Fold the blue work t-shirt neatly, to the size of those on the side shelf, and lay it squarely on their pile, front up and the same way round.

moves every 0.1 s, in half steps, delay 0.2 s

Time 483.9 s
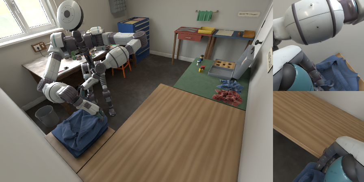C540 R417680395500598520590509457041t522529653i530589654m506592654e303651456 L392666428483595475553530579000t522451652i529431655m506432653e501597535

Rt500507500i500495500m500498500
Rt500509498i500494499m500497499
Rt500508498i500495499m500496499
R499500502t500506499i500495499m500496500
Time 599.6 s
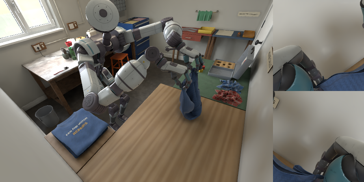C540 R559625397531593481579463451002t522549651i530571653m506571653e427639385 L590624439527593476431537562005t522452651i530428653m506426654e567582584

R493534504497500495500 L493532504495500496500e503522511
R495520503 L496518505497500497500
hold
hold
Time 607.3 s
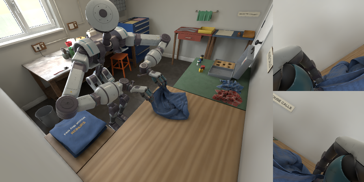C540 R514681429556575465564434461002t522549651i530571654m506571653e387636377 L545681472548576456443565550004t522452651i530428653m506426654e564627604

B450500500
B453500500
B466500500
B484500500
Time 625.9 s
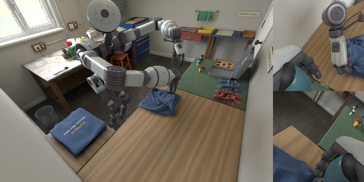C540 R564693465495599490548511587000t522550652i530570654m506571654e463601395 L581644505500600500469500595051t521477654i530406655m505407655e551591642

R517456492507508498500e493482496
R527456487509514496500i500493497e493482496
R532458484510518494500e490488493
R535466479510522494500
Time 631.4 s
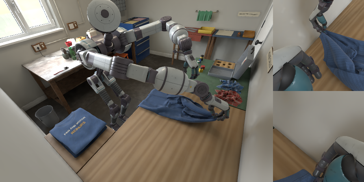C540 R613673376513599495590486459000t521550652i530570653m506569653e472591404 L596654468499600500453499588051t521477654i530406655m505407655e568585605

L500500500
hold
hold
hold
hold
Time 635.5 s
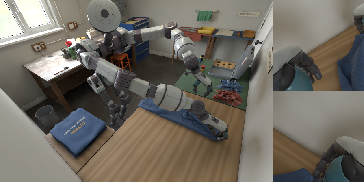C540 R613697358519597486578477442000t521550652i530570653m506569653e475615405 L611671434500600500415500553047t522476654i530409655m506408655e571589560

R508498492503500503500t500493502i500503501m500503501
R510492493501500504500t500490501i500506500m500505501
R508484492501500504500i500501500m500501500
R501478496t500492500i500504500m500504500
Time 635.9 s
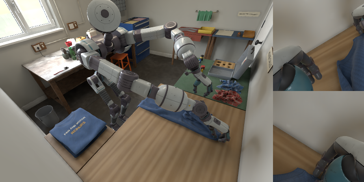C540 R614698357516598489579481441011t521543653i530574655m506574654e478618409 L611671434500600500415500553047t522476654i530409655m506408655e571589560

R490472497501500502500t500499500i500501500m500501500
R478462496t500498500i500504500m500504500e476452466
R470450496501500502500t500501500i500502500e466442457
R458440492503500503500t500497500i500505500m500505500e454436448 L501500498500496500500
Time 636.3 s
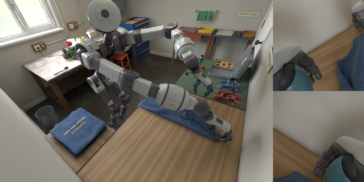C540 R614694356513599490579483441021t521536653i530577655m506577654e479617410 L611672434500600500415500553047t522476654i530409655m506408655e571589560

R450436494505500505500t500499500i500502500m500502500 L501504496500492500500
R442438492505498505500t500496500i500504500m500504500 L502506492500488500500
R436444492507494506500t500499500i500501500m500501500 L501506488500484500500
R428452490506492508500t500496500i500504500m500504500 L502508486500480500500
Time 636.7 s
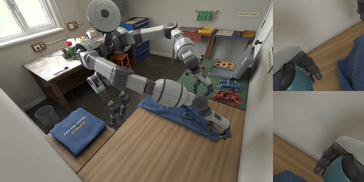C540 R606682355512599491579485441027t521535653i530581655m506582654e470604400 L611672434500600500414500550047t522476654i530409655m506408655e571589559

R424456489506492508500t500499500i500501500m500501500e426456452 L504510485500476500500t500499500i500501500m500501500e496498463
R420464490506490508500t500495500i500504500m500504500e422460453 L504510485502474501500e489496457
R415466491506488508500t500499500i500501500m500501500e417464456 L505506483502474499500
R411472490506488508500t500496500i500504500m500504500 L505504483501474498500
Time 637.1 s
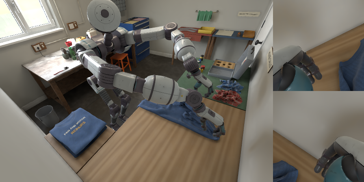C540 R592672353508600494582490444033t521532653i530584655m506585654e455594389 L612674431500600499408500538047t522476654i530409655m506409655e570590553

R411476490506488508500t500496500i500504500m500504500 L505502483501472498500
R419482492506490508500m500503500 L505502483500472500500
R433484494505492505500t500499500i500501500m500501500 L505500483502470501500
R450488494503494505500t500499500i500501500m500501500 L507496483502468501500
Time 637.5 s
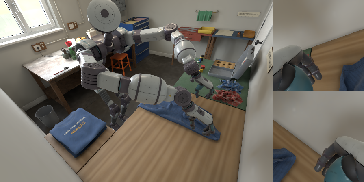C540 R574666352503600497587496451040t521528653i530588655m506589654e438588381 L613674428500600500402500520045t522475654i530410655m506409655e568590544

R464494496503496505500e469490491 L505492481501468498500e482496445
R482498499 L507490481501466498500
L505490481500466500500
L507492481502466501500
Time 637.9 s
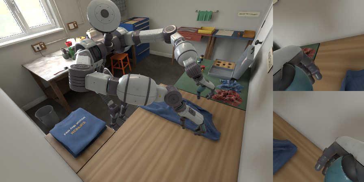C540 R562664351501600499589499455044t521526653i530590655m506590654e427586377 L614674424499600500400499497045t522475654i530410655m506409655e565591535

L507492481502466499500
L505494483502466499500
L504498485501468498500
L504502485500470500500
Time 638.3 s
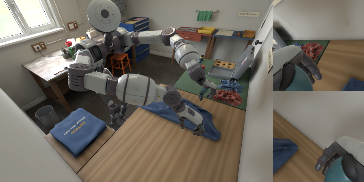C540 R562664351500600500589500455044t521526653i530590655m506591654e426586377 L615672420499600500404499473045t522475654i530410655m506409655e561593523

L506504485500472500500e471514446
L506512487502474501500
L503518488502476499500
L503528490501480498500
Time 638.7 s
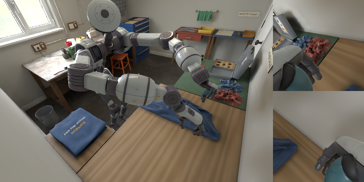C540 R562664351500600500589500455044t521526653i530590655m506591654e426586377 L616672417499600499412498452045t522475654i530410655m506409655e556596513

L503532490501484498500
L504546495500488500500
R500500500 L501552496500492500500
L501554498
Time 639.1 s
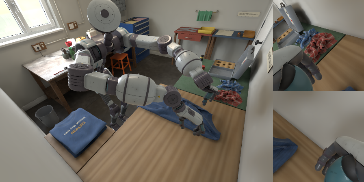C540 R562664351500600500589500455044t521526653i530590655m506591654e426586377 L616677415499600499420499439045t522475654i530410655m506409655e550602504

L501548498
L500540500501500498500
L500528500
L500516500e496504499
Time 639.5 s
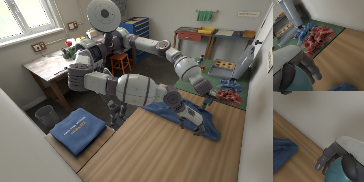C540 R562664351500600500589500455044t521526653i530590655m506591654e426586377 L617687415499600500423499437045t522475654i530410655m506409655e547610500

Le499496498
hold
hold
L498510501
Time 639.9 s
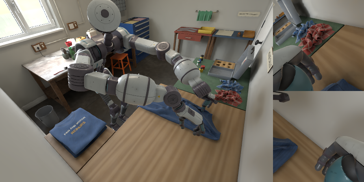C540 R562664351500600500589500455044t521526653i530590655m506591654e426586377 L617691414500600500423499437045t522475654i530410655m506409655e546612499

L493520502t500498500i500501500
L493526502m500501500
L498522501t500497500i500502500m500502500
L498518499t500498499m500501500
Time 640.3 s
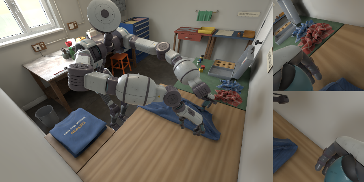C540 R562664351500600500589500455044t521526653i530590655m506591654e426586377 L616693415499600500423499437045t522475654i530410655m506409655e546613499

L497512497t500494499i500504500m500502500
L497506497t499498500i500502500
L497504497t499496500i500505500m500505500
L495502496t500497500i500506500m500505500
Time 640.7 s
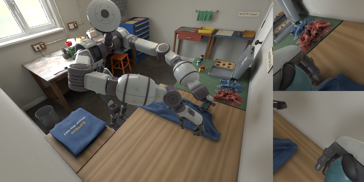C540 R562664351500600500589500455044t521526653i530590655m506591654e426586377 L615697415499600500423499437039t522471653i530412655m506411655e546615499

L495502496t500494500i500506500m500506500
L495500496t500496500i500506500m500505500
L495500496501500498500t500495500i500506500m500506500
L495498496t500496500i500506500m500505500
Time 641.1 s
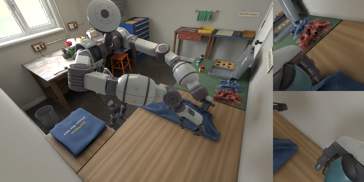C540 R562664351500600500589500455044t521526653i530590655m506591654e426586377 L614697414500600500423499437028t521467653i530419655m506417655e545615498

L495500496502500499500t500496500i500505500m500505500
L497500497t500496500m500505500
Lt500496500m500504500
Lt500497499i500504499m500501499
